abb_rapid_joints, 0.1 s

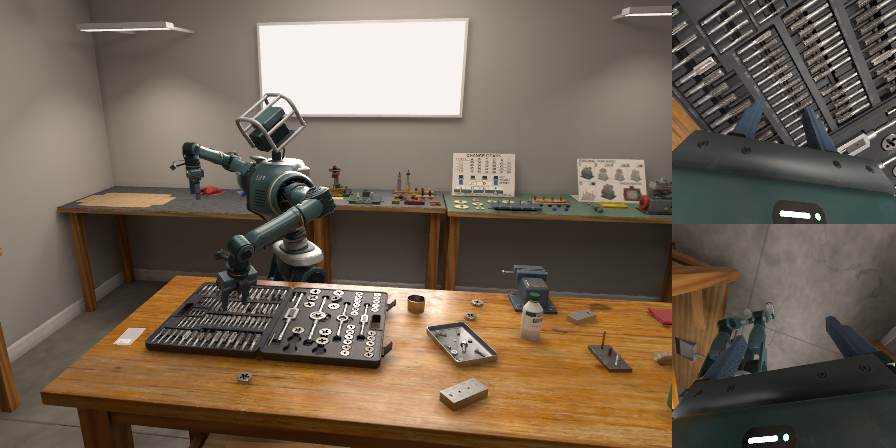R joints 136 88 -111 126 107 -109 41, 301 -368 241, 0 1 -100, 0 -100 -1, 110. L joints -16 101 -3 82 -56 73 -94, 379 532 97, 6 -32 -95, -98 -18 0, 54. Torso joints 453. Base. Camera 708 1869 756, -43 -85 -29, -89 45 -1
T_ROB_R: MoveAbsJ [136.4,88.2,-111.1,126.3,107.0,-109.0,40.8], vmax, fine, tool0;
T_ROB_R: g_MoveTo 110.0;
T_ROB_L: MoveAbsJ [-16.4,100.9,-2.8,81.6,-56.3,73.2,-94.5], vmax, fine, tool0;
T_ROB_L: g_MoveTo 54.0;
Set_torso [453.5];
Set_base [0.0,0.0,0.0];

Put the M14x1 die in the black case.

T_ROB_L: MoveAbsJ [-16.2,98.8,-2.6,75.8,-53.7,73.4,-92.0], vmax, fine, tool0;
Set_base [-0.1,0.0,0.0];
